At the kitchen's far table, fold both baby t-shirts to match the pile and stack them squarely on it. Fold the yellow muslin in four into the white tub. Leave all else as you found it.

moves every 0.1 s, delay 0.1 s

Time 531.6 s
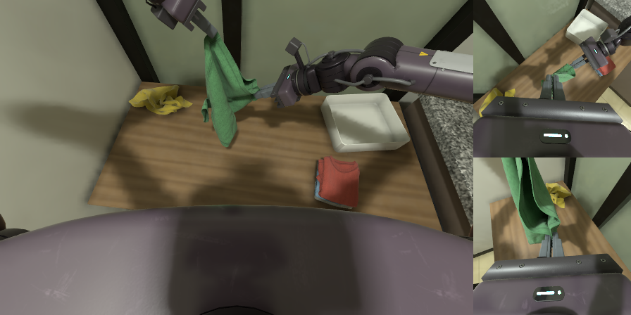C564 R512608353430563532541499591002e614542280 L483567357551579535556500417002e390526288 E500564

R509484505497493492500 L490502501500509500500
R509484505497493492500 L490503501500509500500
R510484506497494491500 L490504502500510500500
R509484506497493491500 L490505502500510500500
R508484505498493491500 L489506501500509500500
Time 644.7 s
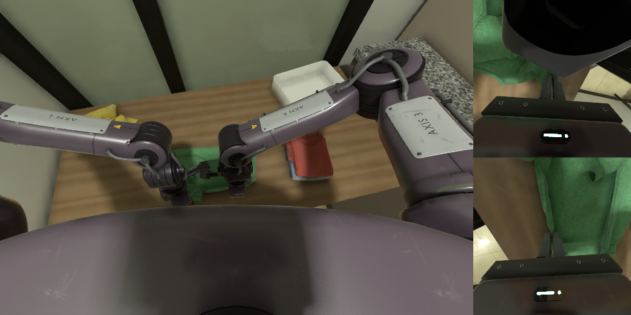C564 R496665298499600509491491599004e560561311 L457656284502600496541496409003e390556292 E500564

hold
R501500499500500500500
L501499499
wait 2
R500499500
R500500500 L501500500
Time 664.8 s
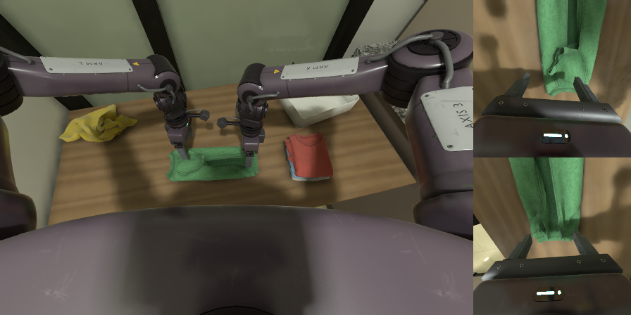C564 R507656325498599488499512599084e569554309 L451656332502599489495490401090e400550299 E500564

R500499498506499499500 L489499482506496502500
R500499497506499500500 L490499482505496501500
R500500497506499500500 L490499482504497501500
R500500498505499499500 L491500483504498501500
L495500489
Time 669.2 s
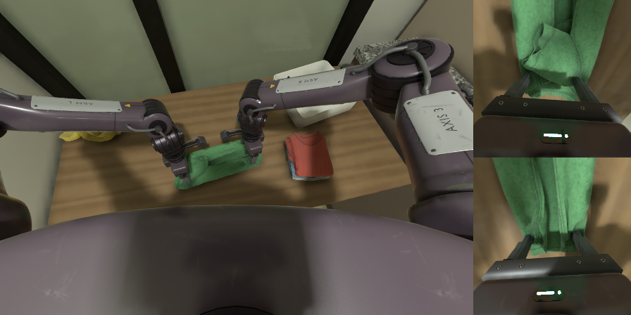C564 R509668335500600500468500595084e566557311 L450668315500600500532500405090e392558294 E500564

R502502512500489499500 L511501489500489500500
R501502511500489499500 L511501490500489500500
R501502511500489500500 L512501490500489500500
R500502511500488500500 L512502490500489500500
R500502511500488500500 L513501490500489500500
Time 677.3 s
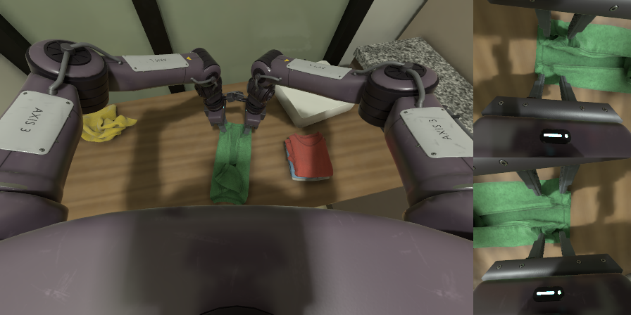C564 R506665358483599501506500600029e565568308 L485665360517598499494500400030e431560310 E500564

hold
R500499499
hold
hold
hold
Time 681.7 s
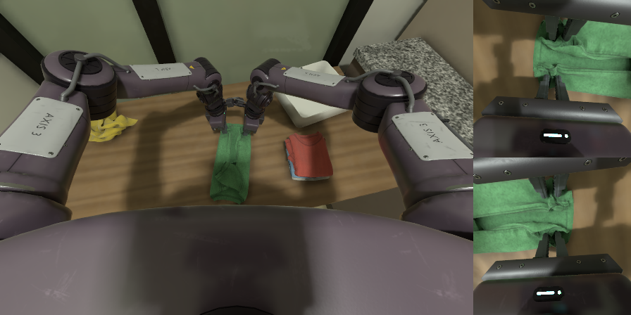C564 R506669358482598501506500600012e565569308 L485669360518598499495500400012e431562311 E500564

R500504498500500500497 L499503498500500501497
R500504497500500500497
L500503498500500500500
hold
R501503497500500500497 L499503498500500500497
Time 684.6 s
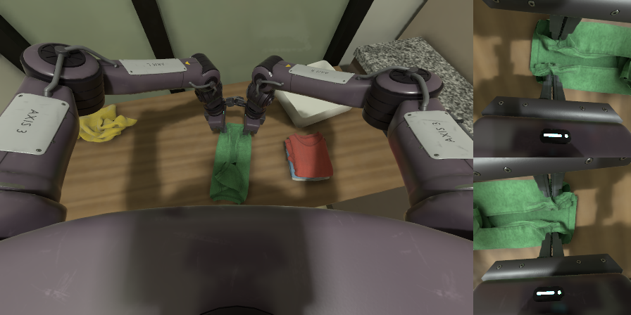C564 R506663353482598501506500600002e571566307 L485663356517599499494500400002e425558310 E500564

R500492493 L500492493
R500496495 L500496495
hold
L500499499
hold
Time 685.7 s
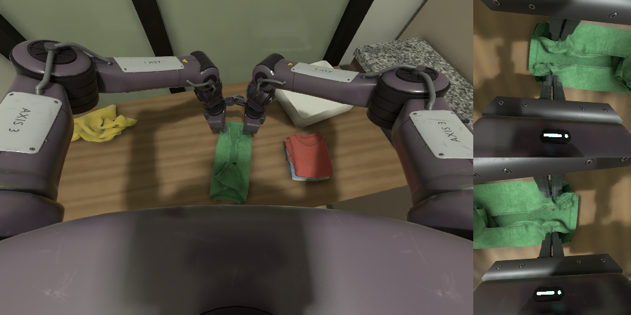C564 R505662354482598502506499600002e570567307 L485662356517599500494501400002e426558310 E500564

R500509505 L500510505
R501508504500500500500 L500509504
R501507502 L500507502
R500504501 L500504501
R500501499
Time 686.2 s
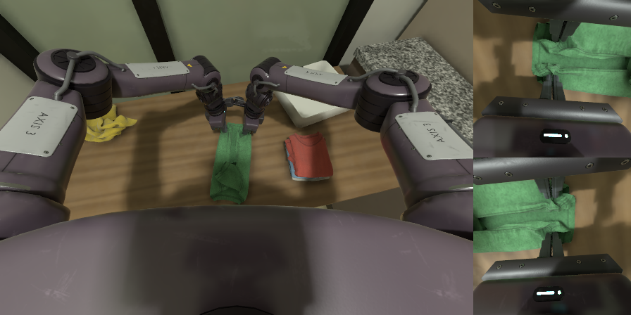C564 R505667357483599501506500600002e566569308 L485668359518598499494501400002e430561310 E500564

hold
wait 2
R500500499
R500501499500500500510 L500500499500500500510
R500501500500500500507 L500501499500500500507
R500500500500500500513 L500501500500500500513
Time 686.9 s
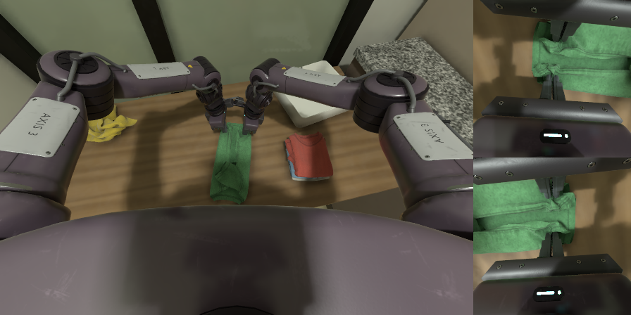C564 R505668357483599501506500600002e565569308 L485668360518598500494501400002e430562310 E500564

R500500500
R500500500500500500514 L500499500500500500510
R500500500 L500499500
R500499500500500500507 L500500500500500500506
R500499500 L500501500
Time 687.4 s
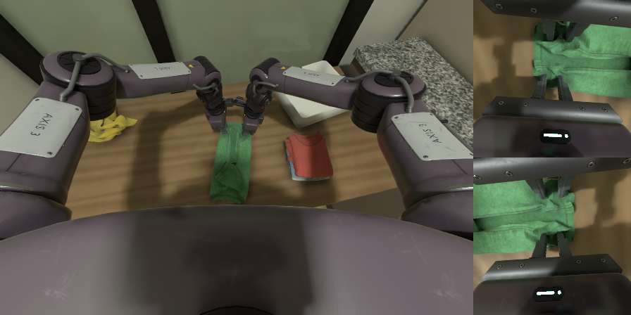C564 R505668358483599501506500600027e564569308 L485668361518598499494500400027e431562310 E500564

R500500501500500500506 L501502500500500500507
R500501501 L501502500
R500502500 L500502500
R500503500
hold
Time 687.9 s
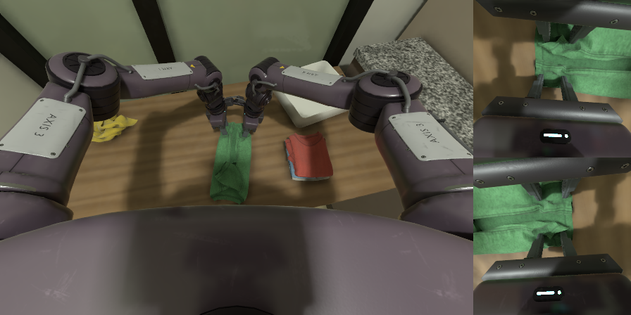C564 R505669359483599501506500600033e563570308 L485669362518598499494500400034e433563311 E500564

hold
R501497500 L500496500
R501492500499500500500 L500490500499500501500
R500488502498500501500 L500487502498500501500
R500485503497500501500 L500485503497500500500
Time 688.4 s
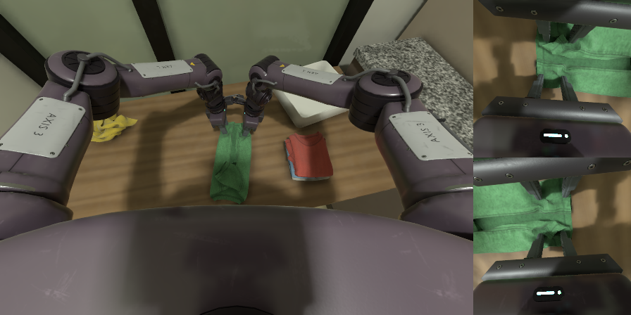C564 R505667359483599500506501600033e563569308 L485667362517598498494499400034e433562310 E500564

R501487505497500500500 L500487505496500500500
R500491506497500500500 L500490506496500501500
R500495504 L501494504
R500498500499500500500
R501499498
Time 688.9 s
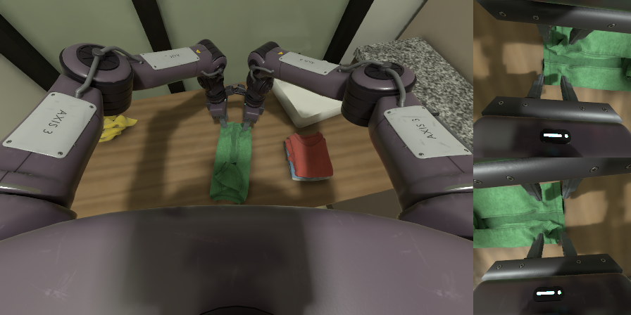C564 R505662362482598495506506600033e558566309 L486662365516598492494493400034e440560311 E500564

hold
hold
hold
L499500497
R500499498 L498500497
hold
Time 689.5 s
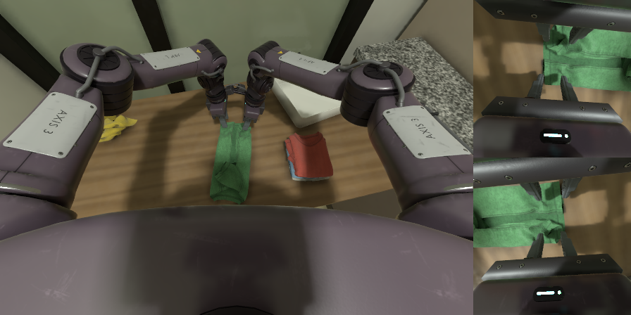C564 R505662362482598494506507600033e558566309 L486662365516598492494493400034e439560311 E500564

hold
hold
R501504502500500500503 L498504498499500499500
R501509505 L496509498
R500511503 L497512498
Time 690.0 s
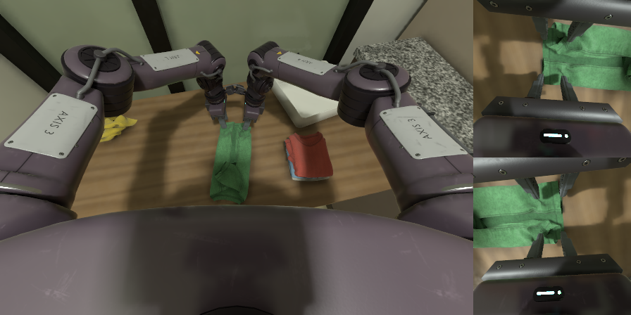C564 R505664364482598494506507600034e555567309 L484664365517598491494492400034e440562311 E500564

R499511500 L499511498
R500507498500500500500 L500507498
hold
hold
hold
R501499498
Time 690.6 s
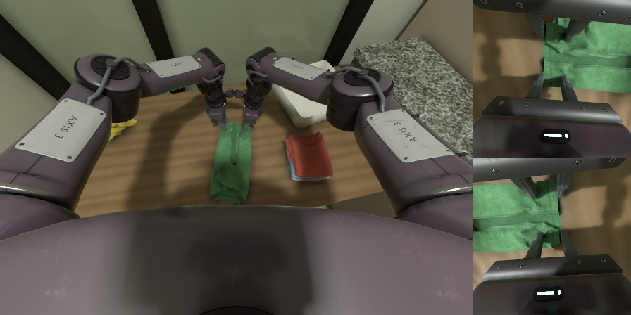C564 R505667364482598494506507600036e552569308 L484667365517598492494493400034e441564310 E500564

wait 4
R501499497
hold
R501499497
hold
R501499497500500500497
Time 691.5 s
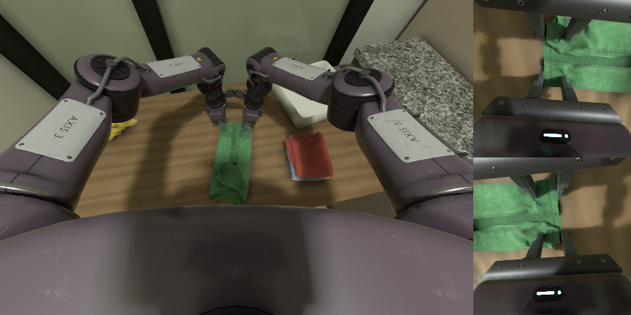C564 R506667364482598494506507600036e552569309 L484667365517598492494493400034e441564310 E500564

hold
hold
R500499498500500500496
hold
R500499497500500500503
hold
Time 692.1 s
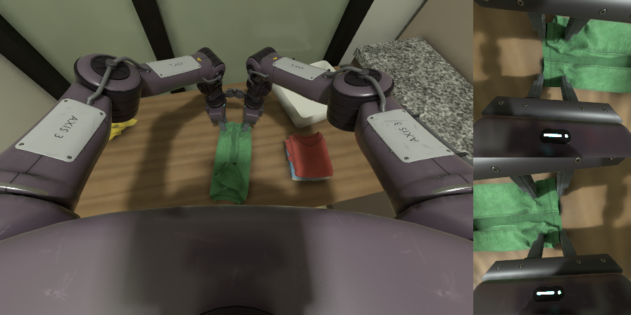C564 R505667364482598494506507600032e552569309 L484667365517598492494493400034e441564310 E500564

hold
L500499497
R500501498 L500500497
R500502498 L500502498
R500503497 L500503498
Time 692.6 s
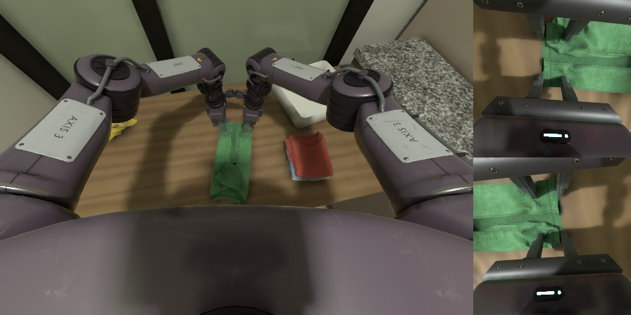C564 R505668364482598494506507600035e552569308 L485668365517598492494493400034e441564310 E500564

R500503497 L500502497
R500503497 L500502497
R500504497 L500502497
R500503497 L500502497
hold
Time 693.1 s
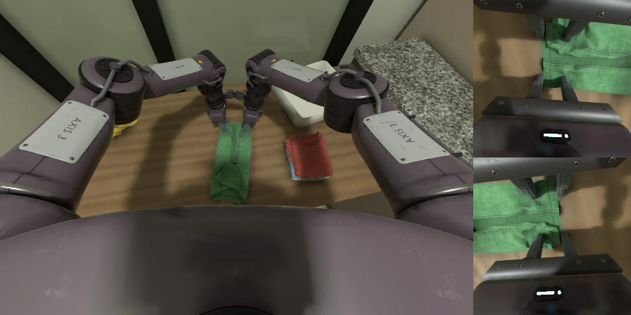C564 R505669365482598494506507600035e551570309 L485669365517598492494493400034e442565310 E500564

L500503497
hold
hold
hold
R500503497499500500494 L500502497499500500496
R499503496 L500503496498500501500
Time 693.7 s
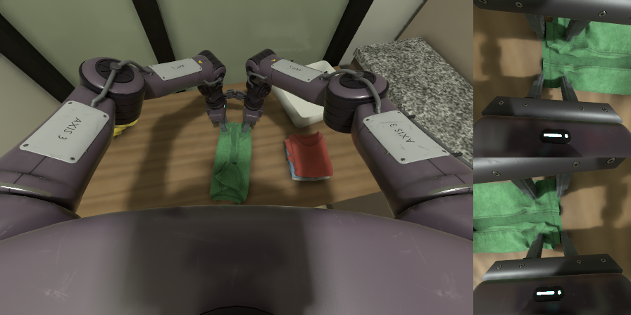C564 R505669365482598494506508600035e550570309 L485669365517598492494493400034e443565310 E500564

R499503494498499500490 L500503495497500501490
R500503494 L500503494497500500490
R500503493498500500490 L500502492497500500493
R500502493498500500493 L500502491497500500500
R500502493497500500490 L500502491497500501490
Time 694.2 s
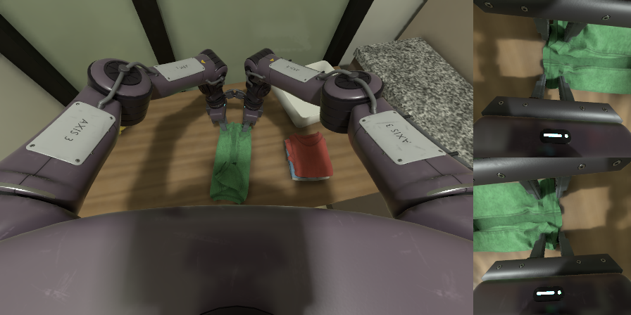C564 R505669363482598491506510599026e549570308 L485669365517598489494490401025e445566310 E500564

R500502493497500500500 L500503491496500501500
R501503492496500500490 L499502491495500500490
R501502492495500501490 L499502490494500500500
R501502493495500500492 L499502491494500500495
R500503494495500500496 L499502492494500501500
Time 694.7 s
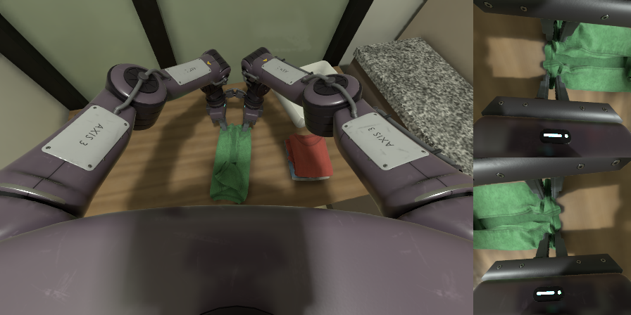C564 R505669362481597483505518598009e536572306 L485669363517597481494482402007e453568308 E500564

R500502495496500500500 L500502493495500501500
hold
L500502494
L500501494
R497503493 L499501494499500500500
R497504493
R498504493499499500500
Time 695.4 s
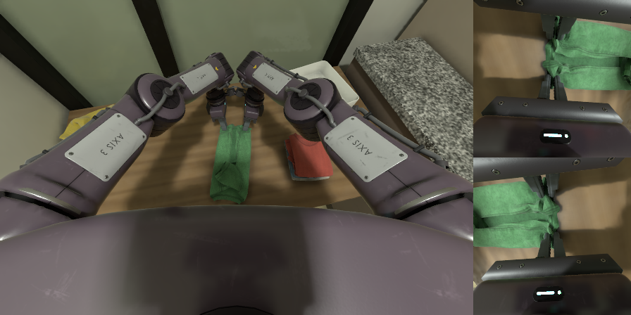C564 R505669362481596480506521597006e533572305 L485669363516596478494478403007e458571307 E500564

hold
hold
R496506489 L499499495
R496507489
L499498495
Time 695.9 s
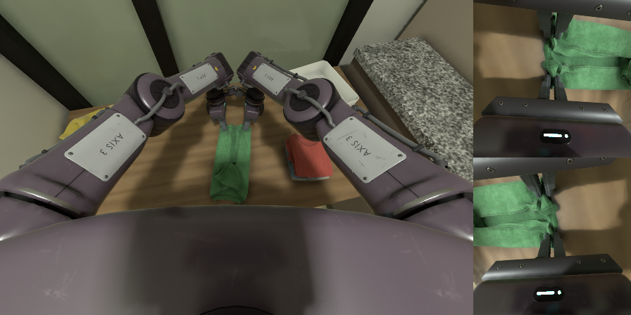C564 R506669363481596480506521597006e533572305 L484669363516596477494478403007e458570307 E500564

hold
R495507488 L500497497
R495508488
hold
R495507489 L500499497
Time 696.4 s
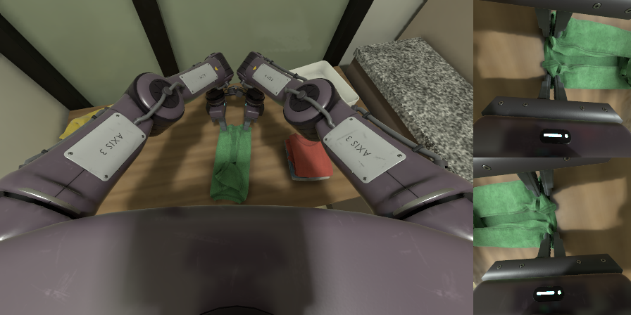C564 R506669363481596480506521598006e533572305 L484669362516596477495477403007e458570307 E500564

R495506489 L501500497
L501501496
R495505489 L502503495
R496504490 L502504494
hold
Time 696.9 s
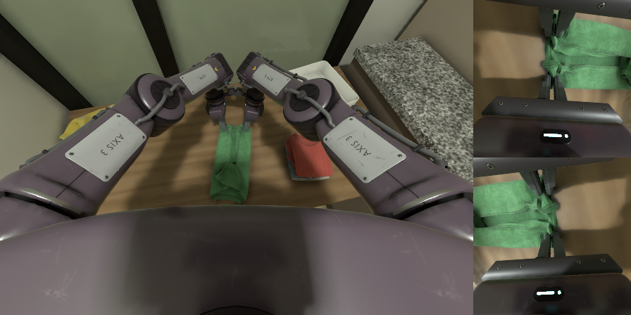C564 R506669363481596480506522597005e533572306 L484669363516596477495478403007e458571307 E500564

L502503494
L502502495
hold
R497505490 L502500495
R496506491 L502499495
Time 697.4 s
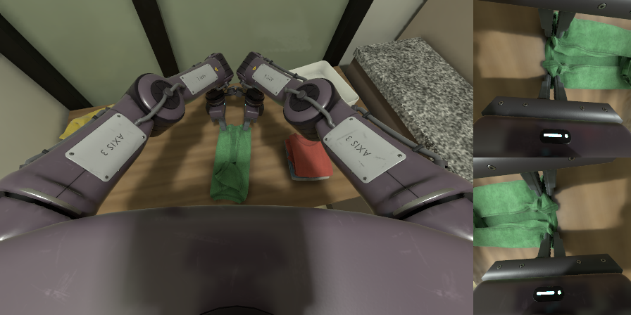C564 R506669363481596480506521597006e533572306 L484669363516596477495478403007e458571307 E500564

hold
R496507488
L502498496
R496508487 L501497496
hold
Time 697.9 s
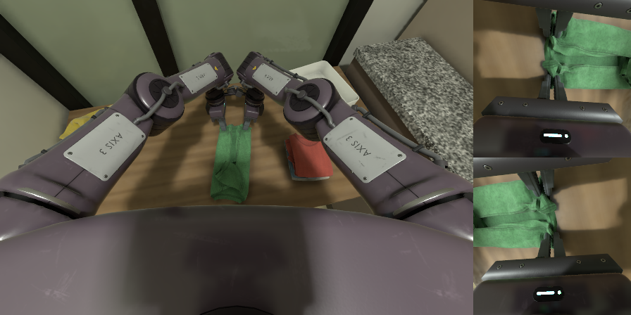C564 R506669363481596480506521598005e533572305 L484669362516596477495478403007e458570307 E500564

L502498497
R496507488 L502499498
R496507488
hold
R496506488 L502500495
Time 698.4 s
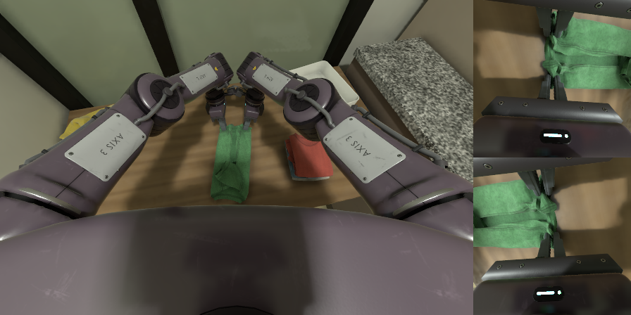C564 R506669363481596480506521598006e533572305 L484669363516596477495478403007e458570307 E500564

R496504488 L502501494
R497504489 L502502494
R497503491
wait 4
R498504492
R497505492 L502501494
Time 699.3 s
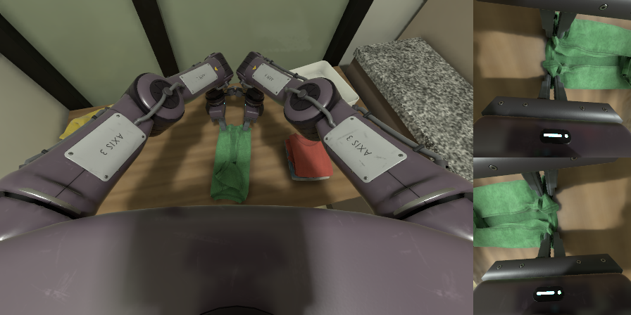C564 R506669363481596480506522597005e533572305 L484669363516596477495478403007e458570307 E500564

hold
L502500495
R497506489 L502499495
R497507488 L502498495
L502497496
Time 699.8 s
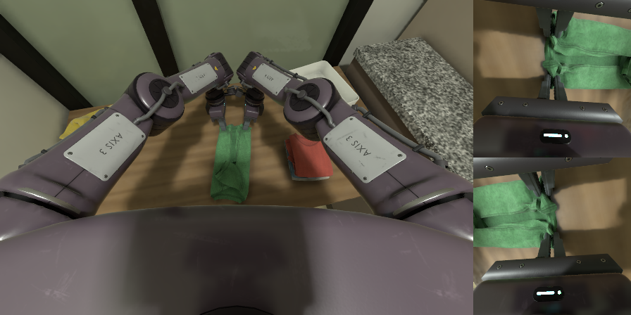C564 R506669363481596480506521598006e533572305 L484669362516596477495478403007e458570307 E500564

R496507488
L502498496
R497506489 L502499496
R497505489 L502500496
R497505490 L502501495
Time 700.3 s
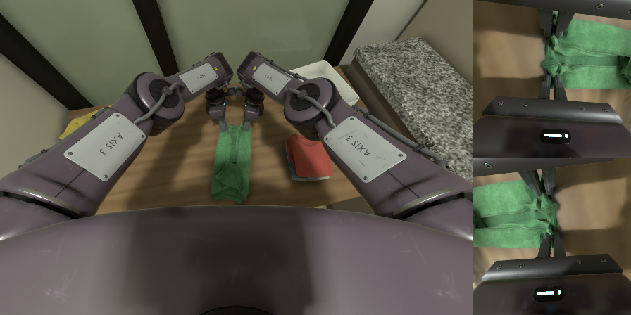C564 R506669363481596480506521598006e533572305 L484669363516596477495478403007e458570307 E500564

L502501495
R497505490
hold
hold
R498506488501500500500e510500503 L502500494501500499500
R498503487502500501500 L501499492503500498500
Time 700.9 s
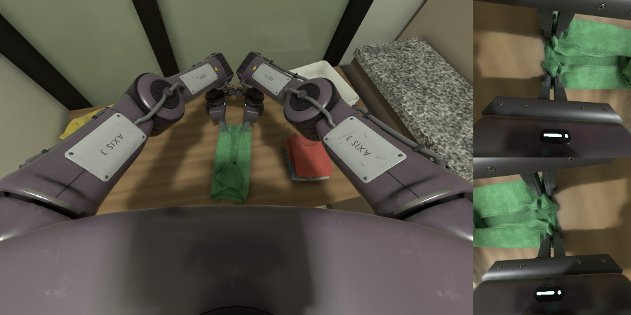C564 R506669363481596481506521598006e535571306 L484669363516596478495478403007e457570307 E500564

R499501487502499502500 L497499490503499499500
R500496490504499501500 L498493492503500499500
R500493491505500501500 L499490493504500498500
R500489492506500501500 L500489493506500498500
R500487491506500501500e530500498 L500488492506500498500
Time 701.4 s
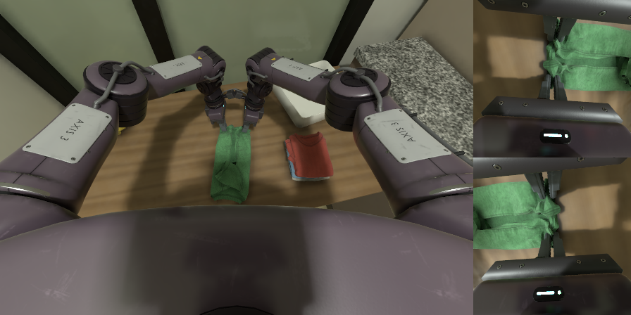C564 R505667359479597488505514599005e557568308 L484666360519597485495486401006e436565309 E500564

R500487491506500501500 L500487491506500499500e473498498
R500487489506500500500 L500487489506500499500
R499486489506500500500 L500486488506500499500
R499486488506500500500 L499485488506500500500
R500486487506500500500 L499486487505500500500
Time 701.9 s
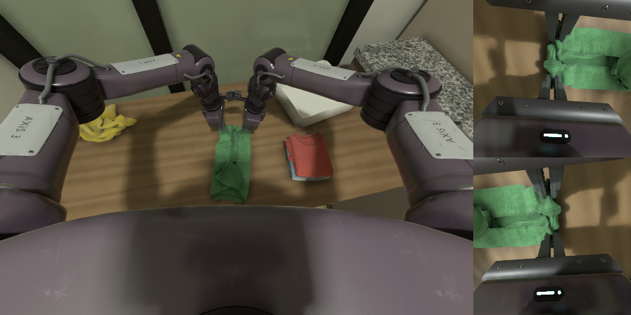C564 R504660355479598498505503600005e570567307 L484659356521598496494497400006e422563308 E500564

R500485486505500500500 L500486486505501499500
R500485486505500500500 L500486485505501499500
R499486485505500499500 L499485484505500500500
R499486484505500499500 L499485483505500500500
R499486483505500500500 L499486483505500500500
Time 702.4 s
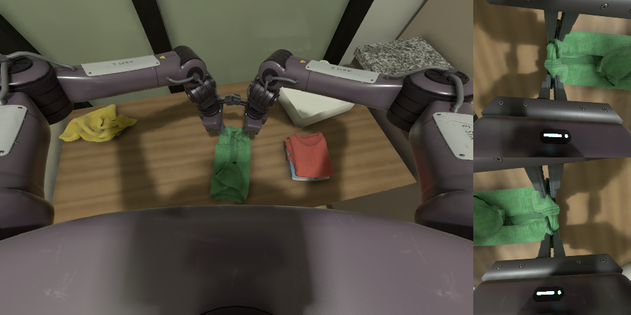C564 R504652347480598509505492600005e580565305 L484652349521597506494507400006e411560305 E500564

R499487482505500500500 L499487482505500500500
R500488481505500500500 L499487481505500500500
R500488480504500500500 L499487481504500499500
R499488479503499500500e506494498 L499488480504500499500
R499488479503500499500 L499489478503500500500
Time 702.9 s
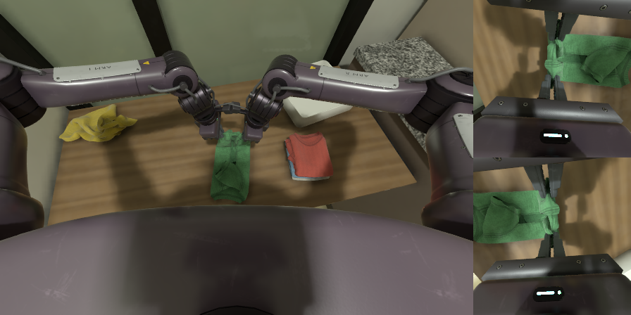C564 R504644337480596518505482598005e587563302 L483644338522596516494518402006e401557300 E500564

R499489478504500499500 L499489478503500500500
R499491478504500500500 L499490478504500500500
R499493478503500500500 L498493477504500500500e493496495
R499496478503500500500 L498495477503500500500
R499499478503500500500 L499498478503500500500
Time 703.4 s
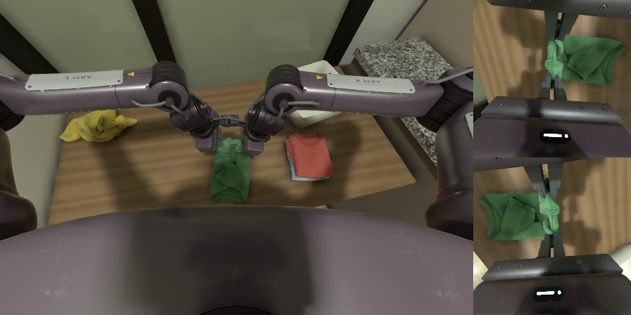C564 R503640325480595525505476597005e589562301 L482639326522595523495524403006e396555297 E500564

R499502477503500500500 L499502478503500500500
R499504477503500500500 L499505477503500500500
R499506477503500499500 L499506477503500500500
R499508477503500499500 L499507477503500500500
R499508479503500500500e495505501 L499508478503500500500
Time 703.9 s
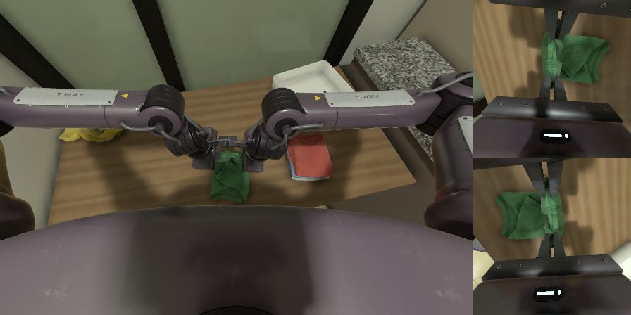C564 R503641314481593530505471595005e588565301 L482640316523593528495530405006e394558295 E500564

R499508480503499500500 L499509480503500500500
R499509481503499500500 L500509481503500500500
R500510481502500500500 L500510482502500500500
R500511482502500500500 L500511482502500500500e499508499
R499511483502500500500 L499512483502500500500e500507498
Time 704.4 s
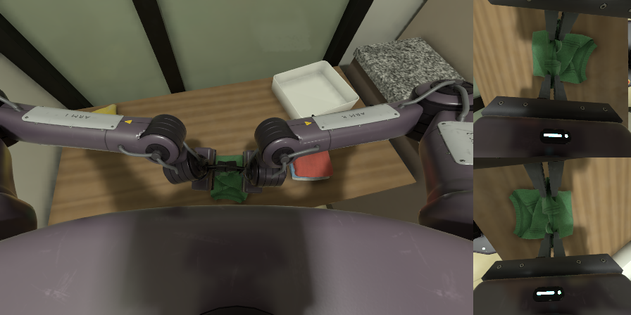C564 R502647303481592535505465594005e584570302 L481646304523592533495535406006e393564294 E500564

R499512484 L499512484502501500500
R500512485502500500500 L499512485502500500500
R500512486 L500512486
R500512486502500500500 L500511487502500499500
R500511488 L500511488
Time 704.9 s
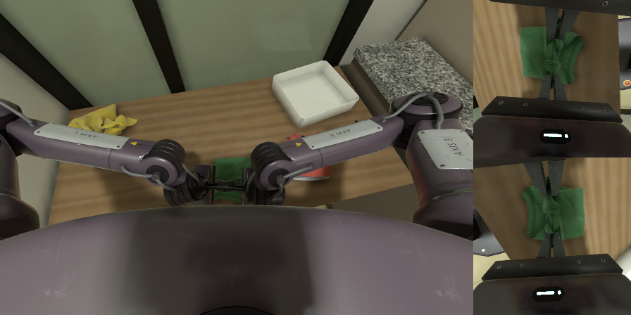C564 R502654295481590538504462592005e581577301 L481653296523591536495538408006e392569291 E500564

R499510488501500500500e494506499 L499511487501500500500
R499510489502500500500e493506500 L500511489502500500500
R500511489e498508497 L501511490
R500510490501500500500e500509494 L500510490501501500500
R500509491 L501509490501501500500
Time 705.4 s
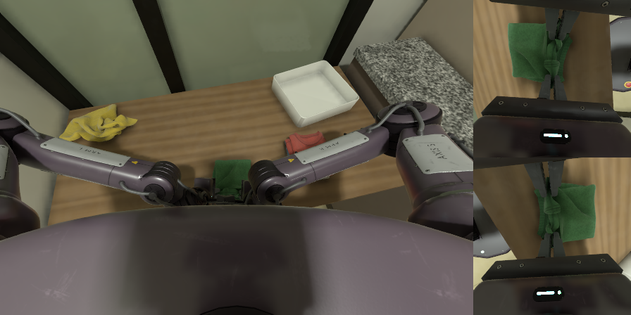C564 R501660290481590540504460591005e580580300 L481659291523589538495540409006e392571290 E500564

R500508492501500500500 L500508492501500500500
R500505495 L500505495
hold
hold
hold
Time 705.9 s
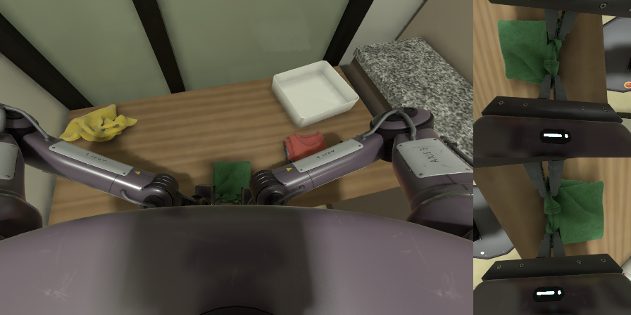C564 R501664287481589541504459591005e579583299 L480663288523589539495541409006e394571292 E500564

hold
hold
R500499500
L500500500
R500499500
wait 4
R500499499500500500515 L501499499501500500514
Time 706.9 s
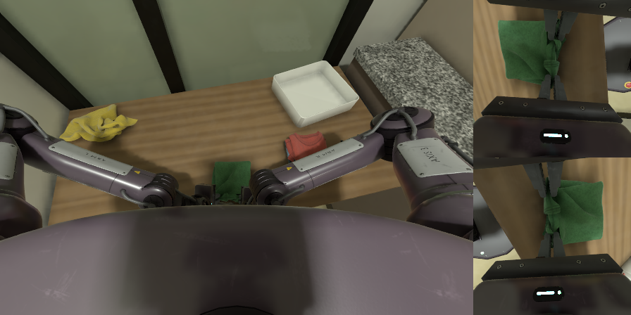C564 R501664288481589541504459591005e579582299 L480663288523589539495541409006e394571292 E500564

hold
hold
L500500499
hold
hold
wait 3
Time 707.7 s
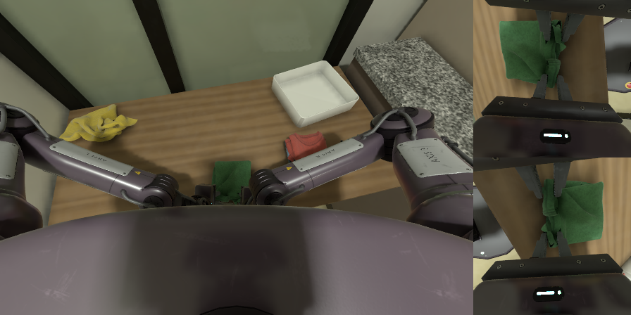C564 R501663288481589541504459591020e579582299 L481663288523589540495542409020e394570293 E500564

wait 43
L500500498
R500500497499500500500 L500500496498500500500
R500500494498501500500 L499500493497500500500
R501499493497501500500 L498501491496500500500
R500499493496500500500 L499501491496500500500
R500499493495500501500 L499501492495500501500
